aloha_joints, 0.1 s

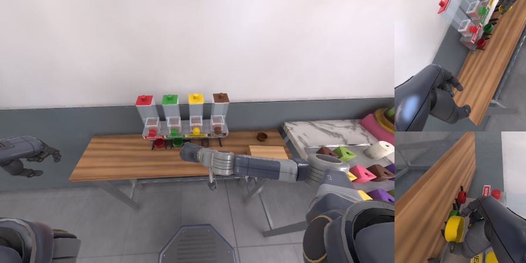R joints 40 59 -108 111 12 -44 -6, 463 11 870, 72 -4 -69, 5 100 0, 32, tips 15 14 124, 15 78 125, 6 44 66, -10 40 59, -21 40 53. L joints 98 59 -40 114 86 -108 -33, 316 430 1052, 8 15 -98, -87 49 0, 18, tips 15 -23 124, 15 -70 125, 6 -43 75, -9 -40 66, -21 -39 60. Torso joints 562. Base. Camera 110 -3 1420, 65 -3 -76, -4 -100 0
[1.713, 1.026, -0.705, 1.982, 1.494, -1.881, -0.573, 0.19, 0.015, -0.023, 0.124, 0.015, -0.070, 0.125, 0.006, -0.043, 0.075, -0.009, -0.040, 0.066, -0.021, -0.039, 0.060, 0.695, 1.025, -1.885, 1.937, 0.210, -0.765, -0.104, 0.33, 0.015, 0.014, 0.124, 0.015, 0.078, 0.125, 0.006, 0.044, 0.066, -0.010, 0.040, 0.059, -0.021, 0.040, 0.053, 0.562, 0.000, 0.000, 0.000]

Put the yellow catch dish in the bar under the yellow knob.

[1.713, 1.027, -0.705, 1.980, 1.494, -1.881, -0.574, 0.19, 0.015, -0.024, 0.124, 0.015, -0.071, 0.125, 0.006, -0.043, 0.075, -0.010, -0.040, 0.067, -0.021, -0.039, 0.060, 0.767, 1.105, -1.931, 1.892, 0.301, -0.607, -0.160, 0.18, 0.016, 0.036, 0.120, 0.017, 0.057, 0.122, 0.006, 0.044, 0.064, -0.010, 0.041, 0.058, -0.021, 0.040, 0.052, 0.562, 0.000, 0.000, 0.000]
